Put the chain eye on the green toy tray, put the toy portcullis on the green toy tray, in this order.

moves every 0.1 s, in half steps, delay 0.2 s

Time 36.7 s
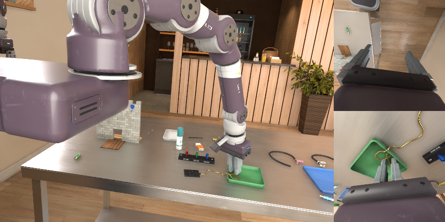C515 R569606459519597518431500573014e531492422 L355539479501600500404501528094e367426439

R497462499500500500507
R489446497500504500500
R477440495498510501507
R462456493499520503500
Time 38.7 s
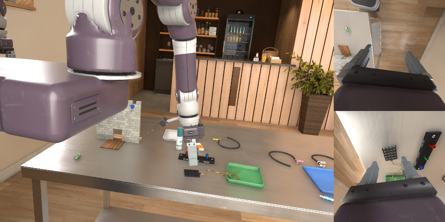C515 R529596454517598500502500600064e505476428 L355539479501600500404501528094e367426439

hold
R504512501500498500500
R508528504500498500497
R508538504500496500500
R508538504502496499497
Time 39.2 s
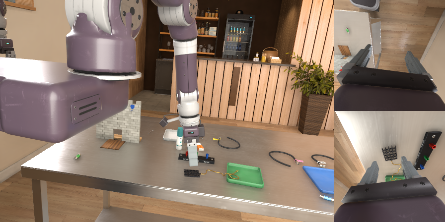C515 R530597454517598500502500600064e506477428 L355539479501600500404501528094e367426439

R504532501
R502524499
R499516498
R499510498
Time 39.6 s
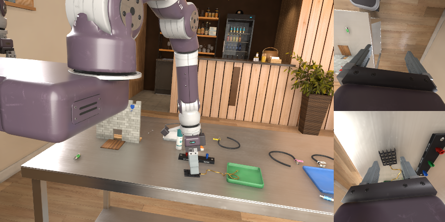C515 R531605455517599500500500600058e507485429 L355539479501600500404501528094e367426439

hold
hold
hold
R499500498500500500497
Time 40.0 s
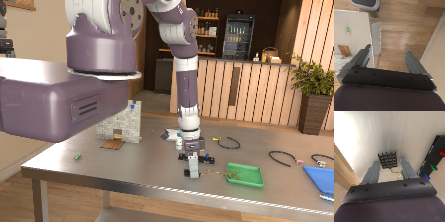C515 R531608455517598500500500600058e507488429 L355539479501600500404501528094e367426439

hold
R501498497500500500497
hold
R499498498500500500497
hold
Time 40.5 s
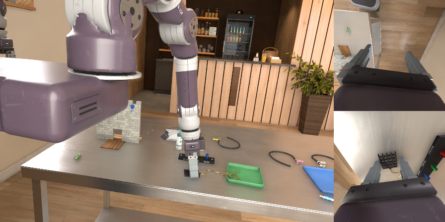C515 R531608455517598500500500600053e507488429 L355539479501600500404501528094e367426439

R499498498500500500497
hold
R499498498500500500497
hold
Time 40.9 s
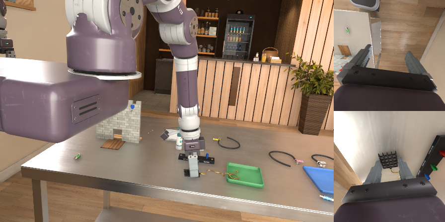C515 R531608455517598500500500600047e507488429 L355539479501600500404501528094e367426439

R499498498500500500497
hold
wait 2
R501482497500494500500
R501462497500486500500
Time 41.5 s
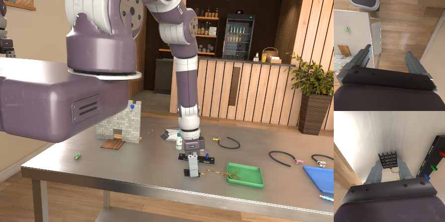C515 R531608455517598500500500600044e507488429 L355539479501600500404501528094e367426439

R504440499500478500500
R511426501500472500497
R534424502500468500500
R555432501500466500497
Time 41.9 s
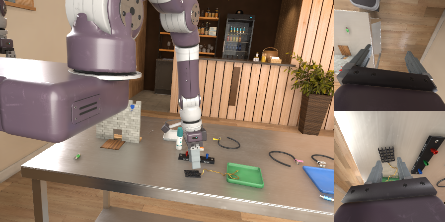C515 R532600456517598502490500599042e508480428 L355539479501600500404501528094e367426439

R542458501498478501500
R516486499498494501497
R502498499500500500500
R497498499500500500497
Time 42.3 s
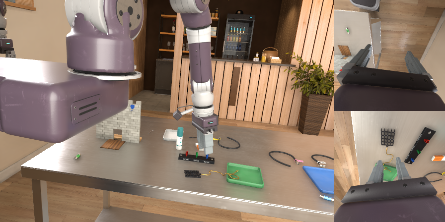C515 R540587456517598505469500595034e513468426 L355539479501600500404501528094e367426439

hold
R499498498500500500497
hold
R499498498500500500497
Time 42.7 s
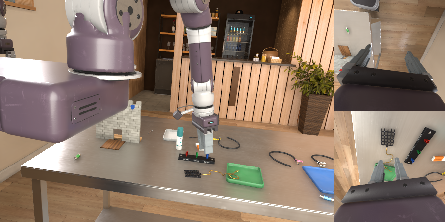C515 R540587456517598505469500595028e513468426 L355539479501600500404501528094e367426439

hold
R499498498500500500497
hold
R499500498500500500497
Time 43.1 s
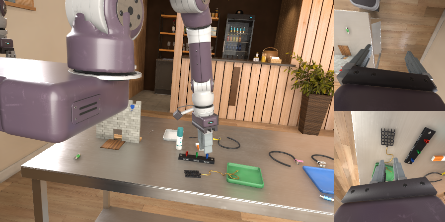C515 R540586456517598505469500595022e513468426 L355539479501600500404501528094e367426439

hold
R501498497500500500497
hold
R499498498500500500497
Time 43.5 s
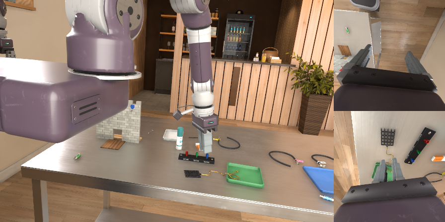C515 R540587456517598505468500595016e513468426 L355539479501600500404501528094e367426439

hold
R499498498500500500497
hold
R499500496502500499497
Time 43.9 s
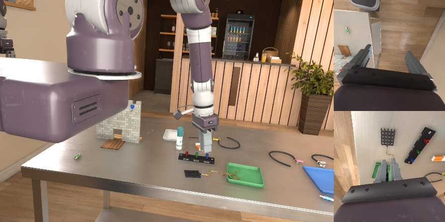C515 R540586456517598505469501595009e513468426 L355539479501600500404501528094e367426439

hold
R497502497500504500540
R491512497500508500540
R481528493500516500540
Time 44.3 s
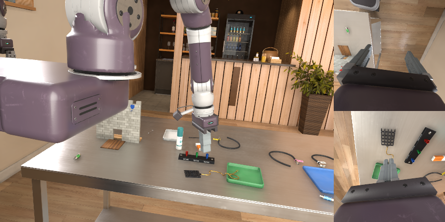C515 R540587456517598506469500595003e513468426 L355539479501600500404501528094e367426439

R472542490500524500521
R470546491500526500500
R474544491500524500500
R481540492502518499497
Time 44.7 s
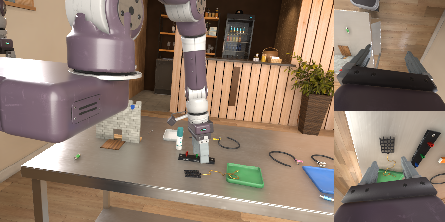C515 R535594455517598503483500598064e510474427 L355539479501600500404501528094e367426439

R488538495502508499500
R495536497
R499528498
R499520498500500500497
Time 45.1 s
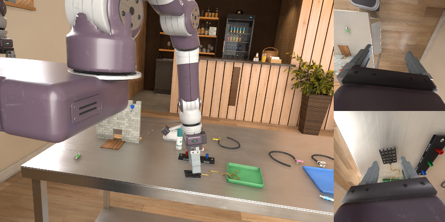C515 R532603454517598501493500600061e508483428 L355539479501600500404501528094e367426439

R499514498
R499508498
hold
hold
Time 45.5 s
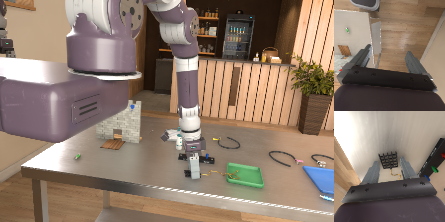C515 R531608454517598500493501600058e508488428 L355539479501600500404501528094e367426439

R501500497502500499497
hold
R499498498500500500497
R499498498
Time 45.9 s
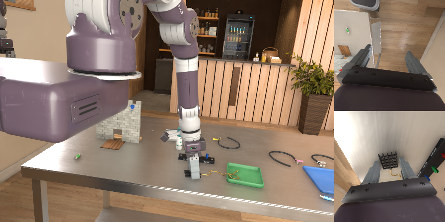C515 R532608454518598501493500600055e508488428 L355539479501600500404501528094e367426439

R499498498500500500497
hold
R501498497500500500497
hold
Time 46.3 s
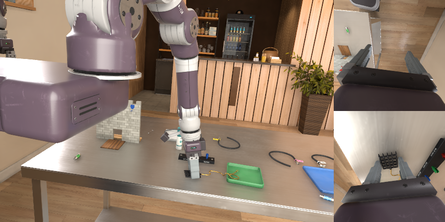C515 R532608454517598501493500600049e508488428 L355539479501600500404501528094e367426439

R499500498500500500497
hold
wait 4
R499482498500494500500
R499464498500488500500
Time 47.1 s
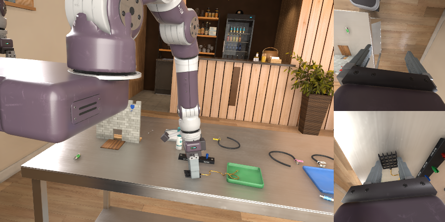C515 R532608454517598501493500600045e508488428 L355539479501600500404501528094e367426439

R504442499501480502500
R513424500501474502500
R537420503500470500500
R558426505500466500500
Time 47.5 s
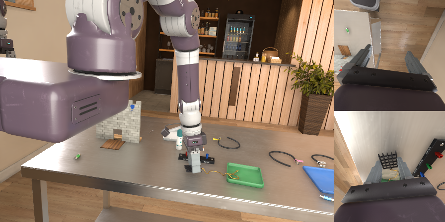C515 R532601454517599503484500599045e508481428 L355539479501600500404501528094e367426439

R576434507498466501500
R585438509498466501500
R584440507498466501500
R582442507500466500500
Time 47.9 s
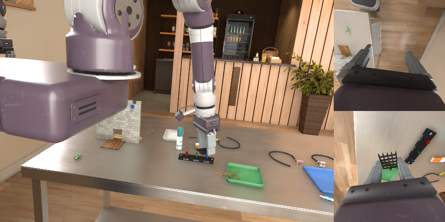C515 R543585456516598507461500592045e516467425 L355539479501600500404501528094e367426439

R577456505500466500500
R572474502500464500500
R563504499502464499500
R549536495502464499500
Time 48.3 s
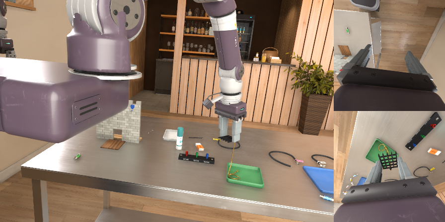C515 R561573457513599510439500579045e524462420 L355539479501600500404501528094e367426439

R537562492499464498500
R530578490499464498500
R525584488502466499500
R522578489502468499500
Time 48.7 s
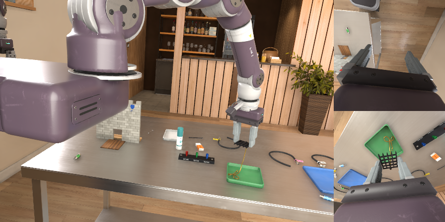C515 R573580457510599514420500560045e532472418 L355539479501600500404501528094e367426439

R515566489501478497500
R508554493501486497500
R501546497
R499538498
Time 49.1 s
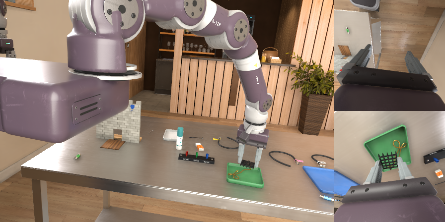C515 R578597455506599516409499540045e536491415 L355539479501600500404501528094e367426439

R497526499
R497516499
R499506498
hold
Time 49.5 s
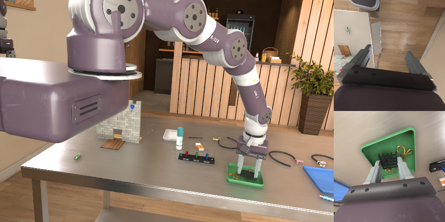C515 R579606455506599516407499538045e536500415 L355539479501600500404501528094e367426439

hold
R497500499
R497500499500500500509
hold
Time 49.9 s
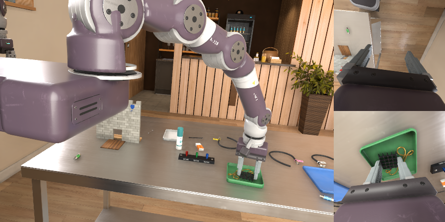C515 R579607455506599516407500538045e536502415 L355539479501600500404501528094e367426439

hold
hold
R499494498
R499480498
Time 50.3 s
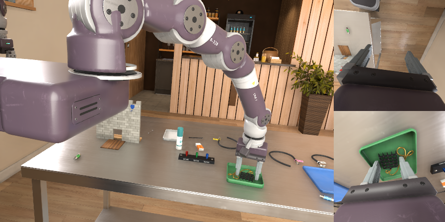C515 R579607455506599516407500538054e536502415 L355539479501600500404501528094e367426439

R497462499500500500503
R492442494500504500500
R485430486500510500504
R476434476500522500500
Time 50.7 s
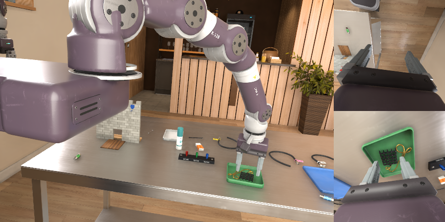C515 R579602454506598516408500538057e536497415 L355539479501600500404501528094e367426439

R467442469500532500504
R462448466498534501500
R462450466499534503504
R462452466499534503500
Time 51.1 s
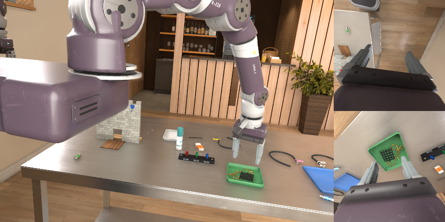C515 R573588449510598515416500554065e535478415 L355539479501600500404501528094e367426439

R464458467498530501500
R473468475498524501500
R482478483499516503500
R491488490499508503500
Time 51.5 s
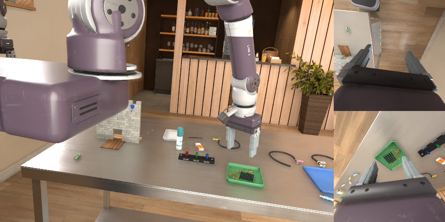C515 R566579443513598512431500572069e531464413 L355539479501600500404501528094e367426439

hold
R499498498500500500500
hold
hold
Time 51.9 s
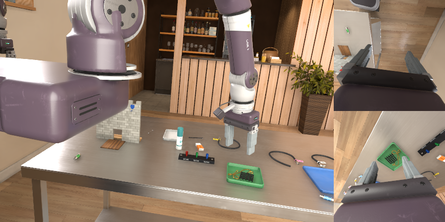C515 R564577441513599511435500576069e529460412 L355539479501600500404501528094e367426439

hold
hold
hold
hold
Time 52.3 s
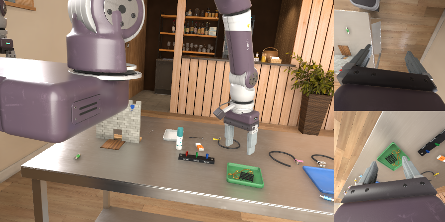C515 R564577441513599511435500576069e529460412 L355539479501600500404501528094e367426439

hold
hold
